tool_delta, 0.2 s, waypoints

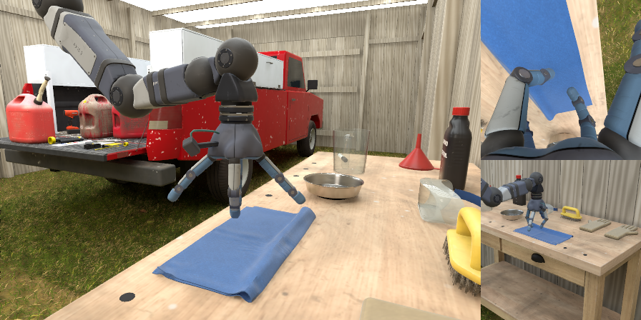R -7 187 544, 0 100 0, 5 0 100, 35, tips 0 -25 147, 114 0 129, 0 27 147, -115 0 129. Base. Camera 347, 0 19 98, 100 -1 0

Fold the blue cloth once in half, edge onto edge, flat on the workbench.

R466550499499500468489t500505497i499500501m500492497r501500501 B500500500
